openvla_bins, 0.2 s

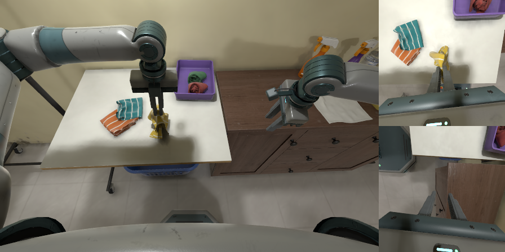R 296 -14 609, 0 37 93, 9 -92 37, 40. L -112 -53 600, -9 54 84, 99 -5 14, 9. Base. Head 0 56. Camera 1443, 0 -56 -83

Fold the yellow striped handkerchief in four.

128 128 128 128 128 128 79 133 125 116 139 136 127 10 128 128 128 128 128
